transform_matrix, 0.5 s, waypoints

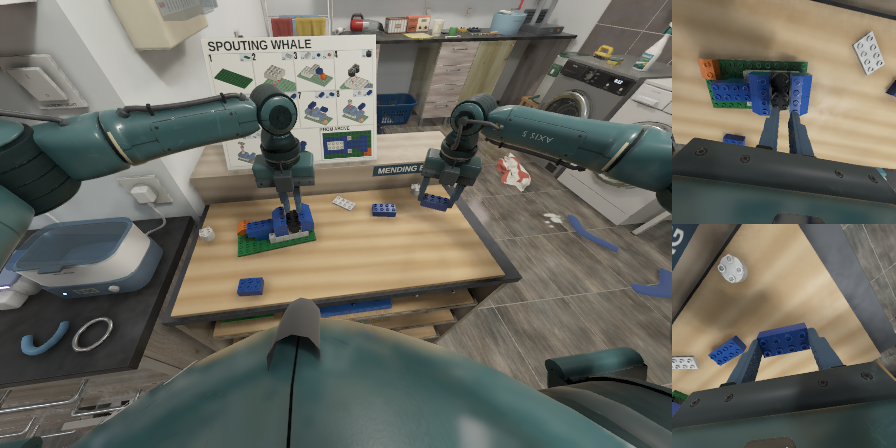R 500 -319 83, 1 0 -100, -49 -87 0, 62. L 486 39 115, 1 0 -100, -6 -100 0, 14. Base. Head -7 48. Camera 107 -10 465, 66 -9 -74, -13 -99 0
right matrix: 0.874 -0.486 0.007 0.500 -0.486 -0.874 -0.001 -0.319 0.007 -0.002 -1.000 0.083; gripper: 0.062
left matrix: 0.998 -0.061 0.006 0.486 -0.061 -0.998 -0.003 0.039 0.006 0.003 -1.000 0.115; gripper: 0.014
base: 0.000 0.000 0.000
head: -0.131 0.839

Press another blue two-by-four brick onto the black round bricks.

right matrix: 0.583 -0.812 0.004 0.501 -0.812 -0.583 0.004 -0.125 -0.001 -0.005 -1.000 0.122; gripper: 0.053
left matrix: 0.819 -0.574 -0.001 0.373 -0.574 -0.819 0.004 0.087 -0.003 -0.003 -1.000 0.106
head: -0.130 0.838
